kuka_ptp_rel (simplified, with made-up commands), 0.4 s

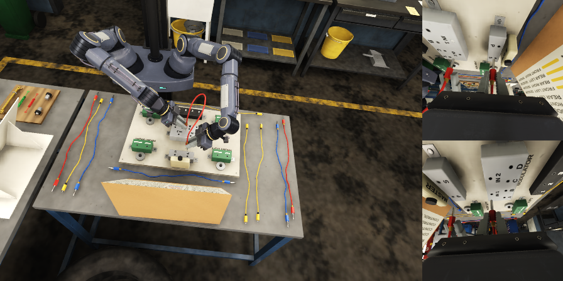R joints -9 62 33 82 -17 29 -49, 499 197 129, 4 69 -72, -100 7 1, 14. L joints 25 56 21 54 6 78 -105, 607 224 130, -3 -69 -72, 100 -4 0, 14. Torso joints 581. Base. Camera 1260 214 1108, -57 9 -82, 1 99 10

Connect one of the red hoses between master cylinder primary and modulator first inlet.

R: PTP_REL {A1 -2.96, A2 2.88, A3 -2.39, A4 -0.62, A5 -0.26, A6 -5.50, A7 2.72}
R: GRIP(0.2)
L: PTP_REL {A1 -0.17, A2 5.83, A3 -0.06, A4 -7.57, A5 -0.38, A6 3.75, A7 -1.96}
L: GRIP(0.4)
